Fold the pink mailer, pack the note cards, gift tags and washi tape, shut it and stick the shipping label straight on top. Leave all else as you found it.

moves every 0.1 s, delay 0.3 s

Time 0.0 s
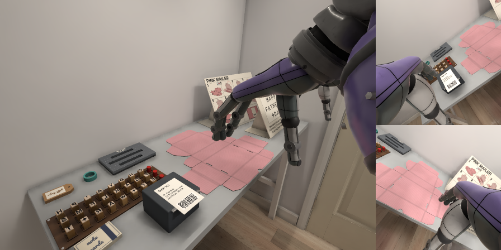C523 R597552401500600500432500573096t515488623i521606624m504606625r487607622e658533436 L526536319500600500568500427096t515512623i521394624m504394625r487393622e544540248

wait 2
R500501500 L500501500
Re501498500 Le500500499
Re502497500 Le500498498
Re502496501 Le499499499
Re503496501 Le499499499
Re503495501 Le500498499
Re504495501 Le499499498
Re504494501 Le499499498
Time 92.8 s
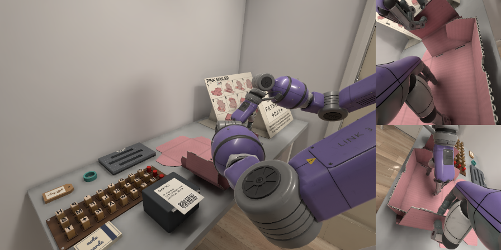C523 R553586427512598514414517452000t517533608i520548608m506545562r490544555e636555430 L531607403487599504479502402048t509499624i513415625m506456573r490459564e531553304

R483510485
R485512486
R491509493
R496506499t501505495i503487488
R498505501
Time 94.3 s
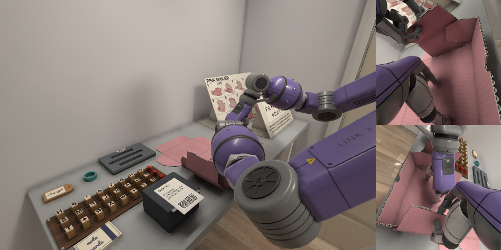C523 R551586425513598515414518452003t517530608i520551609m506545562r490544556e634555430 L531607403487599504479502402048t509499624i513414625m506456573r490459564e530553304

R512496515497499504500t497486505i497519498m500500506r500499505
R509486511498499503500t499492503m500500506r500499505
R504481508t500497500i499506500
R502481505t500502496m500499504r500499503
R500488502t500504496
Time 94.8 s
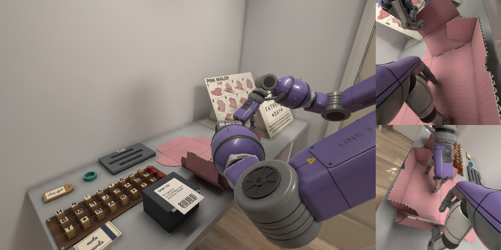C523 R559583433504599510413509451031t515513611i516574607m506544570r490542563e645556433 L531607403487599504479502402048t510499624i513414625m506456573r490459564e530553304

R499496501t501504497
hold
hold
R486501516497502505500
R472500531495504510500
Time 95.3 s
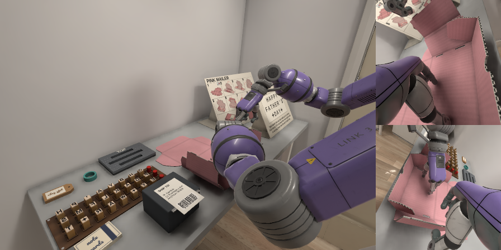C523 R560578434504599510413509451027t516517606i516576608m506543574r490541566e645553435 L531607403487599504479502402048t510499624i513414625m506456573r490459564e531553304

R468501536495504512500
R468504536496504512500
R473518530499504510500
R478533522502503509500
R486544512503502506500
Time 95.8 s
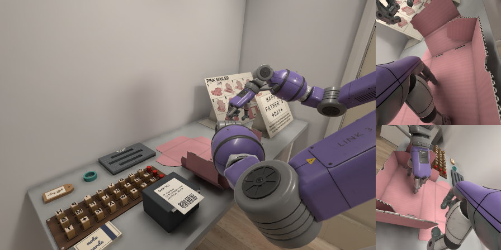C523 R547578448489599504411491456027t516518606i516576608m506543574r490541566e638552434 L531607403487599504479502402048t510499624i513414625m506456573r490459564e530553304

R492548505
R496548500502501501500
R499546498
R500530498
hold
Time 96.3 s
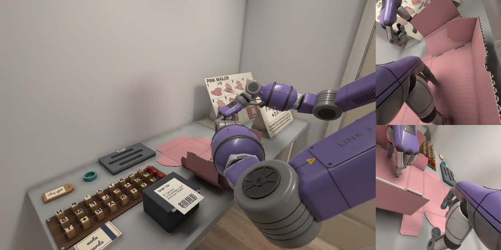C523 R540600454480598507410485458027t516518606i516576608m506543574r490541566e634556429 L531607403487599504479502402048t510499624i513414625m506456573r490459564e530553304

R499502500
hold
hold
hold
R499506501
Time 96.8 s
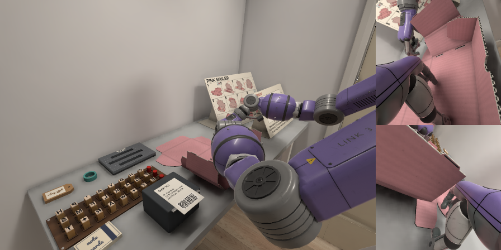C523 R540607453480598508410485459027t516518606i516576608m506543574r490541566e633558426 L531607403487599504479502402048t510499624i513414625m506456573r490459564e531553304

R498511501
R498512501
R498511501500500501500
R497507499
R496506496
R494506494
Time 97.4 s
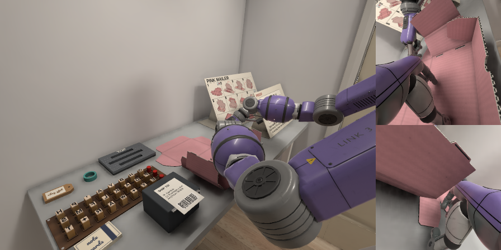C523 R540611454479598508410484459027t516518606i516576608m506543574r490541566e632558425 L531607403487599504479501402048t510499624i513414625m506456573r490459564e531553304

R494506494t500499501
hold
Rt501500500
R496506496t502501500
R497504496
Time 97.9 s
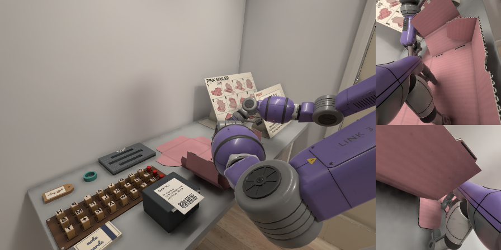C523 R539611452479597509410485459028t515516607i516576608m506543574r490541566e631558425 L531607403487599504479501402048t509499624i512414625m506456573r490459564e531553304

R497503497t503502500
R496501497t504502499
R496500497
R496498496t504503499
R496495496t504503498
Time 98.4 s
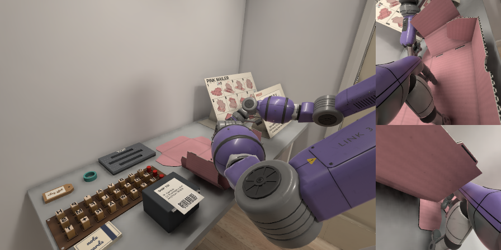C523 R538610452480598509410485458029t515515607i516576608m506543574r490541566e631559425 L531607403487599504479502402048t509499624i513415625m506456573r490459564e530553304

R496493495t504504498
R495491494499499500500
R493490491499498500500t504505497
R492490489500496500500
R491490488500495499500t505505497
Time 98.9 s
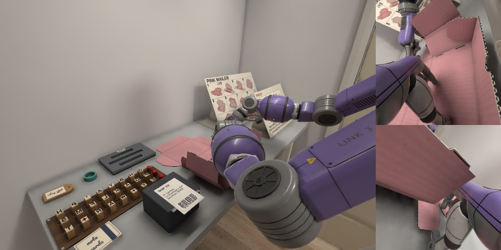C523 R538607452479597508411485458029t515516608i516576608m506543574r490541566e632558426 L531607403487599504479502402049t509499624i513415625m506456573r490459564e530553304

R491492487500494499500
R494492492501495499500t499498501
R495492493501494499500t497497501
R493493492501494498500t497497501
R490492488501492498500
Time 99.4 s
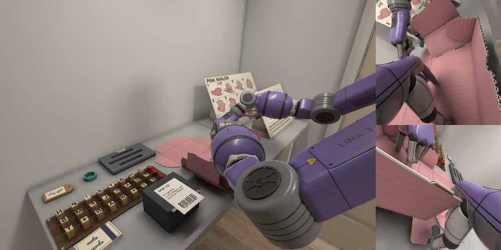C523 R535602447479598507415486450024t519521605i516576608m506543574r490541566e629556426 L531607403487599504479502402050t511500624i513415625m506456573r490459564e530553304

R488492484501490498500
R486499481501490498500
R485507481501491499500
R485512481
R485514483
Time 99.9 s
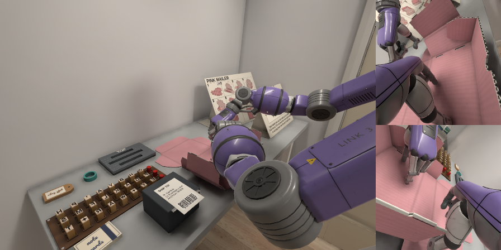C523 R530597440481598507423490437027t516518606i516576608m506543574r490541566e621552425 L531607403487599504479502402050t511500624i513415625m506456573r490459564e531553304

R486517486
R488517488
R492512493
hold
R499501501
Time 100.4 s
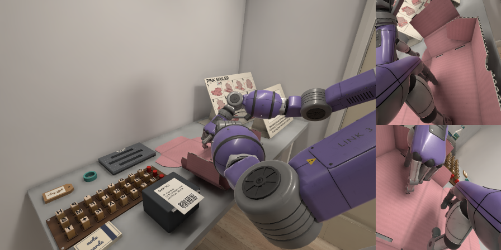C523 R522605430482598506427490433027t516518606i516576608m506543574r490541566e613551419 L531607403487599504479502402050t511500624i513415625m506456573r490459564e531553304

hold
hold
hold
hold
hold
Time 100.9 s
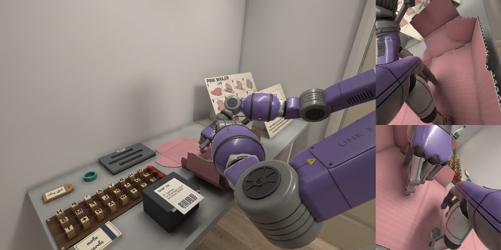C523 R521606429481598506427490433027t516518606i516576608m506543574r490541566e612551418 L531607403487599504479502402050t511500624i513415625m506456573r490459564e531553304

hold
R509496514499504500500
R518492527499508501500
R522493534498511502500
R521496533497513502500
R521501532497513502500
R521506532498511502500
R518513527499507501500
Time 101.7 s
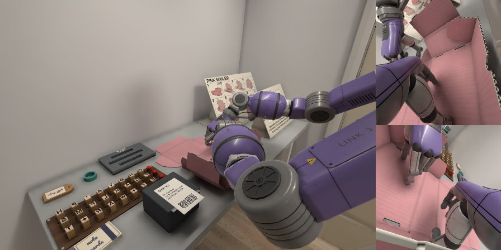C523 R531603443480598507416486447027t516518606i516576608m506543574r490541566e624555424 L531607403487599504479502402050t511500624i513415625m506456573r490459564e531553304

R513519520499504500500
R507515511499502500500
hold
hold
hold
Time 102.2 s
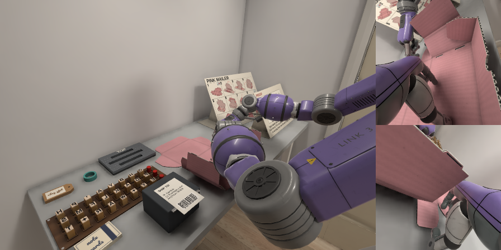C523 R539609453479598507411484456027t516518606i516576608m506543574r490541566e631558426 L531607403487599504479502402050t511501624i513415625m506456573r490459564e530553304

R499507500501500500500
R498512499
R496509497
R496506496
R495506495
R495506495
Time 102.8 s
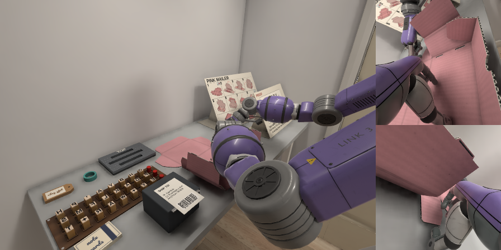C523 R539611453479597508411484456027t516518606i516576608m506543574r490541566e631558425 L531607403487599504479502402050t511500624i513415625m506456573r490459564e531553304

Rt501499501
hold
R498504498t502500500
R498502498
R497499498t503500500
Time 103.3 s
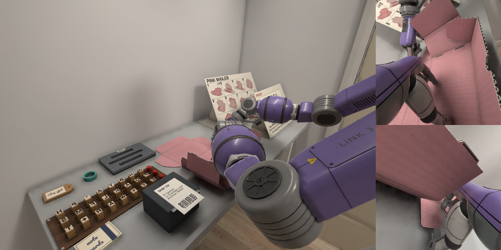C523 R538611452479597509411485456027t515517607i516576608m506543574r490541566e630558425 L531607403487599504479502402050t511500624i513415625m506456573r490459564e531553304

R497497498
R497494497t503501500
R497493497
R495491495500499499500t503502499
R493488492500497499500
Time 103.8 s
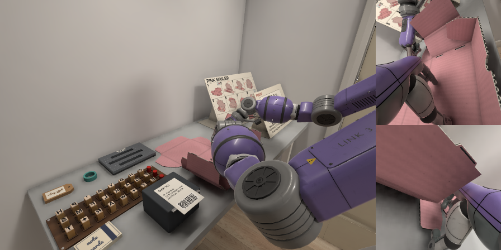C523 R537609451479597508411484456029t515516607i516576608m506543574r490541566e630558425 L531607403487599504479502402050t511501624i513415625m506456573r490459564e530553304

R493488489500495499500
R493490488501494499500t503503499
R494495491500496499500
hold
hold
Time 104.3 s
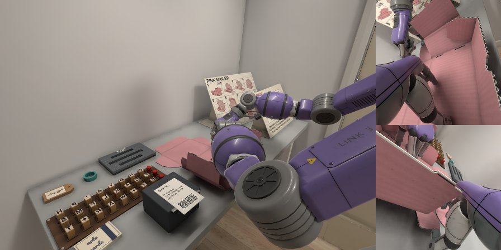C523 R536603449480598508414486451028t515516607i516576608m506543574r490541566e629556426 L531607403487599504479502402050t511501624i513416625m506456573r490459564e531553304

R497505496
R497505496500499500500
R495502494500497500500
R494499491500496499500
R493498489500496499500t503502499
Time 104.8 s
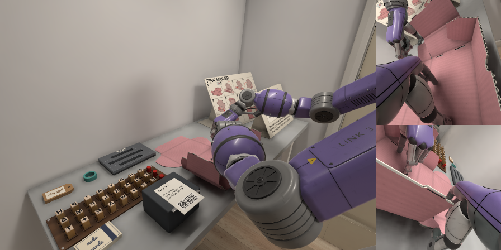C523 R535601448480598508415487449027t516517606i516576608m506543574r490541566e628556426 L531607403487599504479502402050t511501624i513415625m506456573r490459564e531553304

R492499488500495499500
R490498484500492499500
R487495482501490499500t501500500
R486499481502491499500t500499500
R486507481501492498500
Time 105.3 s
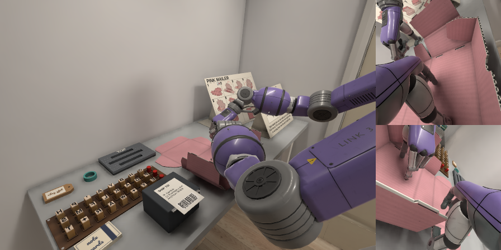C523 R532599443481598508420489442025t518519606i516576608m506543574r490541566e624554426 L531607403487599504479502402050t511501624i513415625m506456573r490459564e531553304

R485512482t499498500
R485514483500499500500
R487517485t498498500
R488518488500500500500
R492512493
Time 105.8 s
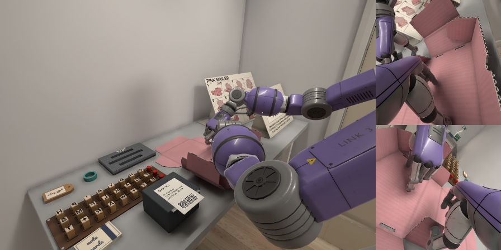C523 R525601433482598507428492431026t518518606i516576608m506543574r490541566e615551421 L531607403487599504479502402050t511501624i513415625m506456573r490459564e531553304

hold
Rt499500500
hold
R500501502t500503500i501497500
R503496506t501505500i501495500
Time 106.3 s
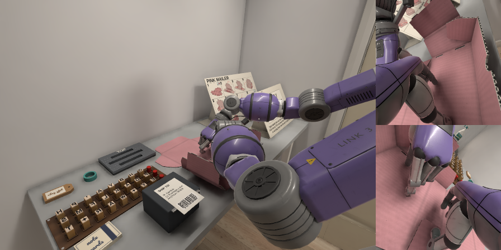C523 R521606429482598507428492431027t516517606i516576608m506543574r490541566e612551418 L531607403487599504479502402050t511501624i513415625m506456573r490459564e531553304

R507491511
R509490513i500495500
R510492515t500502500i500495500
R511495515i500495500
R510497515t500502500i501495500
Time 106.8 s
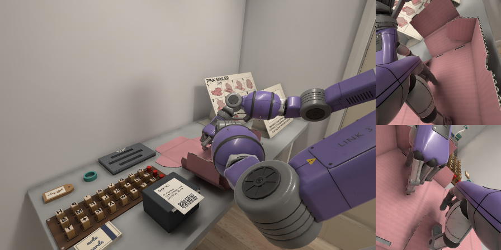C523 R524602433482598507428492431019t517522606i517570608m506543574r490541566e615551421 L531607403487599504479502402050t511501624i513415625m506456573r490459564e531553304

R507500511500499499500t501503500i501495500
R504501508501498499500t501504500i501495500
R502502506502498498500t500504500i500495500
R502502506t500504500i500495500
R502502506501499498500t500504500i500495500
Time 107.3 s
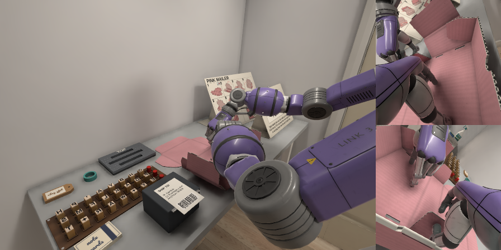C523 R529601438482598508429493430013t517525606i518563608m506543574r490541566e618551424 L531607403487599504479502402050t511501624i513415625m506456573r490459564e531553304

R502503506501499498500t500504500i500495500
R502502505502498499500t500504500i500495500
R503503505502498499500t501500500i501495500
R503503506501499498500t500498500i501495500
R502503506501499498500t500502499i500499499
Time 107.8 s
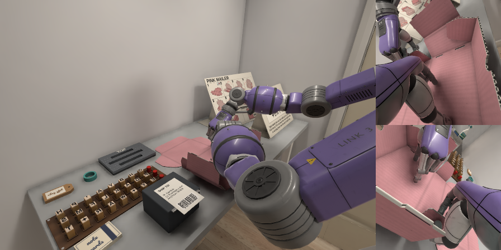C523 R531601441485598511431497428002t517532607i519555608m506543574r490541566e618549425 L531607403487599504479502402050t511501624i513415625m506456573r490459564e530553304

Rt500507498i500496497m500500497r500500498
Rt501510496i501494495r500500497
Rt500499500i500500501m500500501r500500501
Rt500501499i500500501m500500501r500500501
Rt500505498i500497499m500500497r500500498
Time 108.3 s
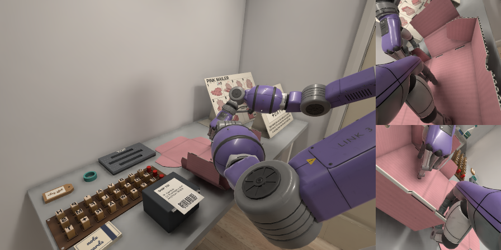C523 R532602443487598512432500427000t518535606i520550606m507544573r490541564e617549426 L531607403487599504479502402050t511501624i513415625m506456573r490459564e531553304

R499501501t501508497i501495497m500500497r500500497
Rm500500497r500500497
Rt500509497i501494497m500500497r500500497
R500500500
R504497497501500502500t501509496m500500497r500500497
R510495493503500503500i500494496m500500497r500501497
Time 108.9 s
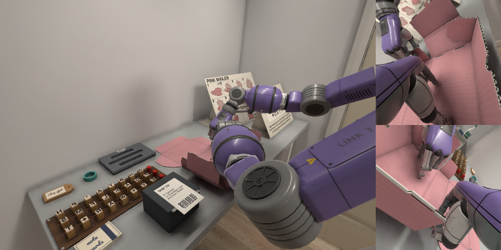C523 R532602443487598512432500427000t518535606i520550606m507544571r490541562e617548426 L531607403487599504479502402050t511501624i513415625m506456573r490459564e531553304

R513495491503500504500m500500497e528516506
R514496489503500504500m500500497r500501498
R515498488503500504500m500500497r500501498
R514501487503500504500t502509495i501492494m500500497 L501515497
R514504487503500503500
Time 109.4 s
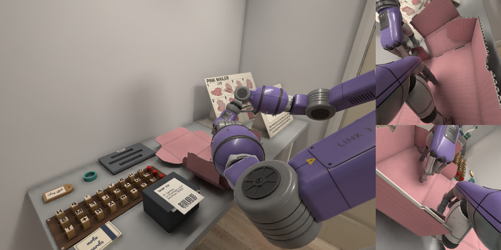C523 R537599439481597517432499427000t517536607i520550608m507545566r490542557e629555427 L531607403488599505479502402050t511501624i514415625m506456573r490459564e530553304

R514507487503500503500
R513511487503499504500
R513514488503499504500
R512517490503500503500
R510518492502500503500
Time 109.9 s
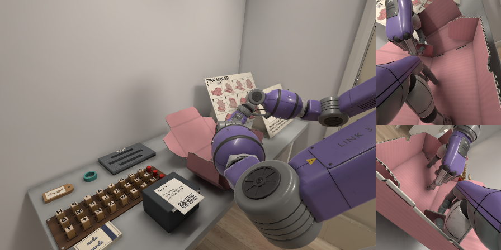C523 R543600432473593524432499427000t517536606i520550607m507545563r490542556e641562426 L531607403487599505479502402050t511501624i514415625m506456573r490459564e531553304

R505514495
R502509499500500500500
hold
R500506501500500499500
hold
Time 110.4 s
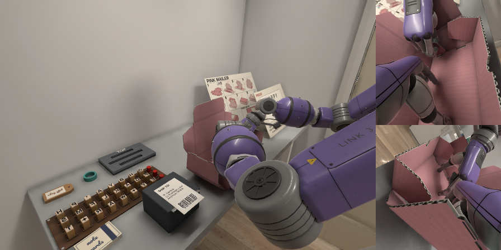C523 R547604429468591527432498427000t517536606i520550607m507545562r490542556e648566423 L531607403487599505479502402050t511500624i514414625m506456573r490459564e531553304

Rt503512495i502490493
Rt504518490i504484488m500499502r500500501
Rt505523486i505480484m500500501
R501510500499501499500i505480483r500501500
R502513500499503499500t505524485
R502512501
hold
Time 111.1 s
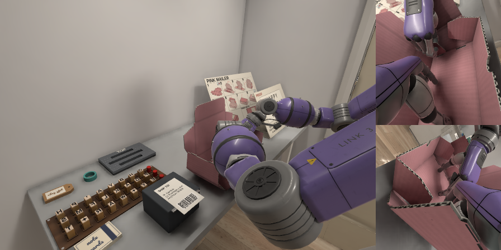C523 R547604428468591528432498427000t517536606i519550608m507545562r490543557e648566423 L531607403487599505479502402050t511500624i514414625m506456573r490459564e530553304

hold
R500509502499500498500 L498498491498500499500
L495480485
L496462491
L500457497t501501500i501498500m500500501r500501502
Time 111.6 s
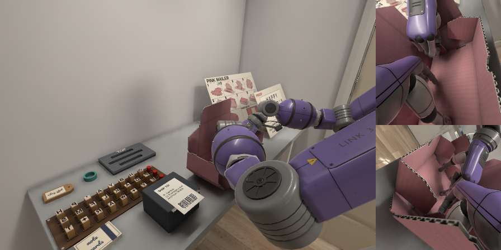C523 R548605428469591528430498428000t517536606i519550608m507546562r490543556e649567422 L531605400488599503479500402051t514499624i514409625m506456573r490459564e530552303

L502456500
L502460500i500499500e489482502
L501475500
hold
hold
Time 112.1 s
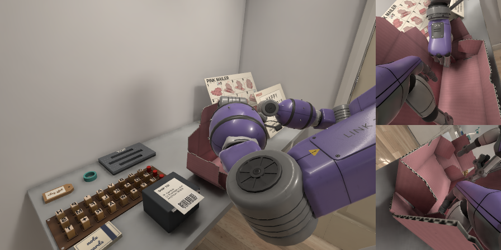C523 R548605428469591528430498428000t517536606i519550608m507546562r490543556e649566422 L531584398488599503479501402053t515500624i515407625m506456574r490460566e524543300

L499501501
hold
hold
L499502501
L498502502
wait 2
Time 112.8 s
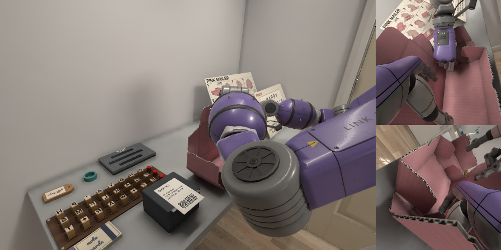C523 R548605428469591528430498428000t517536606i519550608m507546562r490543556e649566422 L531582398488599503479500402053t515500624i515407625m506456574r490460566e524542301

hold
Le504506501
Le511518503
Le516526505
Le519528507
Le521526509
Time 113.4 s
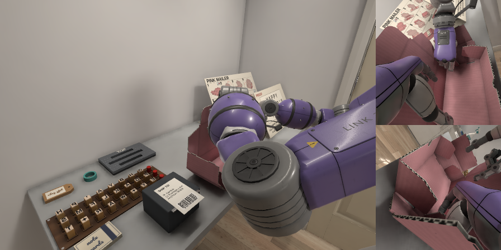C523 R548605428469591528430498428000t517536606i519550608m507546562r490543556e649566422 L531582399488599503479500402053t515500624i515407625m506456574r490460566e526546301

Le522526511
Le524526514
Le522521513
hold
hold
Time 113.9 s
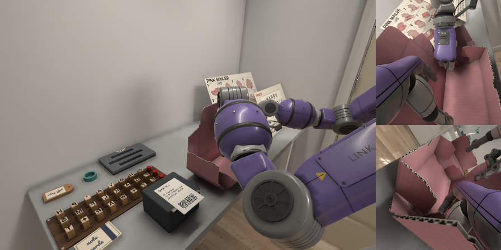C523 R548605428469591528430498428000t517536606i519550608m507546562r490543556e649566422 L531582398488599503479501402053t515500624i515407625m506456574r490460566e538561306

hold
hold
L499483492t499505500i500495500
L497469483500500499500t499509500i500491500
L494476477501495495500t500507500e496497486
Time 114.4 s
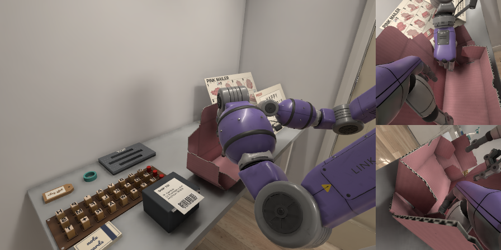C523 R548605428469591528430498428000t517536606i519550608m507546562r490543556e649566422 L531581398488599503479500402053t515500624i515407625m506456574r490460566e541563308

L492491474502489491500
L491498472503487489500
L490499473504487489500
L491499473503487489500
L491498472503487489500
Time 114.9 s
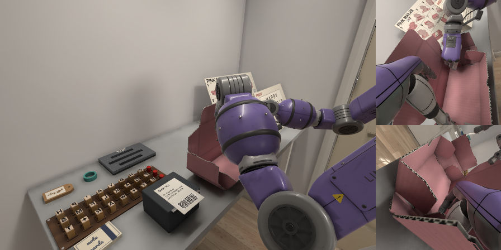C523 R548605428469591528430498428000t517536606i519550608m507546562r490543556e649566422 L528572384500600506495506400066t515508624i515398625m506456574r490460566e540562298

L491499472503486489500
L490500473504486489500
L488503478505487490500
L487506482506488490500
L486508484506488490500e519508489
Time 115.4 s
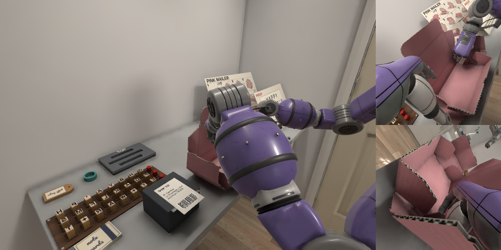C523 R548605428469591528430498428000t517536606i519550608m507546562r490543556e649566422 L523571370518597516522511403065t515508624i515398625m506456574r490460566e546563282

L486508485506487490500e520509492
L488510486507487490500
L491513489508489491500
L496518494510490492500
L500523499512490492500
